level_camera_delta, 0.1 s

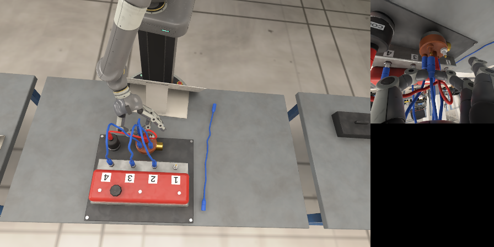R -91 899 371, 34 78 -52, 91 -15 38, 11, tips 0 -20 157, 30 94 176, 0 14 160, -30 94 176. Base. Camera 1055, 10 90 42, 99 -11 0

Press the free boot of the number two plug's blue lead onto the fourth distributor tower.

R501509499500500500490t500518490i500500500m500471480 B500500500
